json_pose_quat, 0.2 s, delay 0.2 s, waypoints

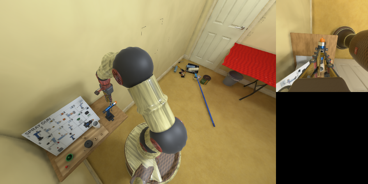R 485 -70 246, 1 9 -100, -100 -3 -1, 10. Base. Camera 22 133 959, 37 -47 -80, -78 -62 0
{"arm": {"position": [0.485, -0.070, 0.246], "rotation": [0.035, -0.719, 0.694, 0.027], "gripper": 0.010}, "base": [0.000, 0.000, 0.000]}

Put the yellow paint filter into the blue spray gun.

{"arm": {"position": [0.486, -0.067, 0.243], "gripper": 0.007}}
